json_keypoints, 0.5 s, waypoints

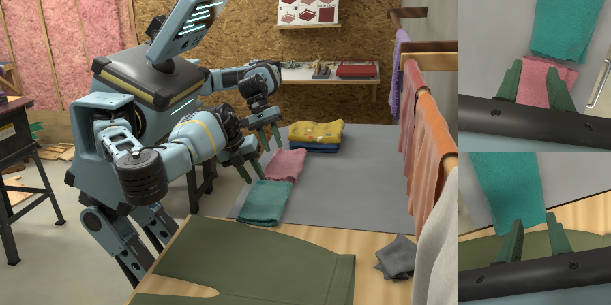R 433 -142 976, 36 25 -90, 93 3 38, 31. L 431 93 978, 38 -24 -89, -92 -2 -39, 33. Base. Camera 760 -1219 1512, -32 87 -38, 94 32 -7
{"right": {"points": [390.4, -171.9, 1083.6, 409.8, -143.1, 966.0, 457.0, -141.5, 985.2]}, "left": {"points": [385.8, 122.0, 1085.0, 406.8, 92.8, 967.4, 456.0, 93.9, 988.0]}, "base": [0.0, 0.0, 0.000]}

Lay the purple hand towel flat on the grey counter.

{"right": {"points": [470.6, -172.1, 1119.3, 533.5, -141.0, 1018.2, 571.6, -140.6, 1056.5]}, "left": {"points": [472.2, 215.6, 1120.9, 535.0, 184.8, 1019.4, 574.7, 185.2, 1059.5]}, "base": [0.0, 0.1, 0.000]}
